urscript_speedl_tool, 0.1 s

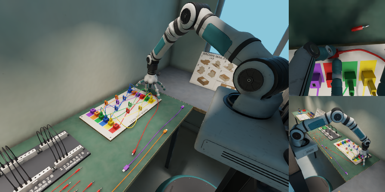R 78 567 958, 0 100 0, -9 0 -100, 81, tips 0 -16 147, 111 -36 129, 69 94 130, -7 10 147, -110 -36 130. Base. Camera 1367, 4 54 84, 100 -7 0

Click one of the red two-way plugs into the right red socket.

speedl(in_tool([0.001, -0.013, -0.035, 0.00, 0.00, 0.00]), a=5)
rq_move(124)
set_thumb([0.000, 0.000, 0.000])
set_index([0.000, 0.000, 0.000])
set_middle([0.000, 0.000, 0.000])
set_ring([0.000, 0.000, 0.000])
set_little([0.000, 0.000, 0.000])
set_base([0.000, 0.000, 0.00])
